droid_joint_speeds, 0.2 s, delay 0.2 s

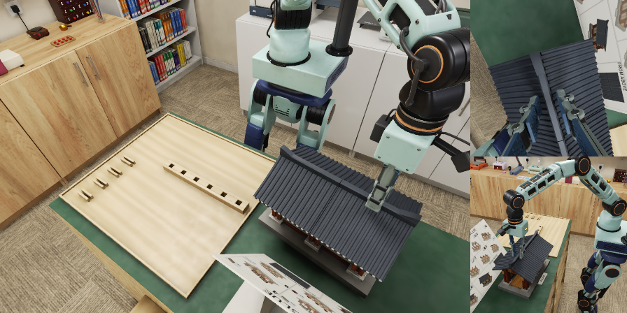R joints -33 44 21 68 -15 70 -31, 467 425 225, 0 0 -100, 99 -11 0, 28. Torso joints 433. Base. Camera 880 407 691, -54 -43 -72, -57 82 -6

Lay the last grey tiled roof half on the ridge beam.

[0.30, -0.52, 0.05, 0.63, 0.11, -0.14, -0.16, 0.43, 0.000, 0.000, 0.000, 0.00]
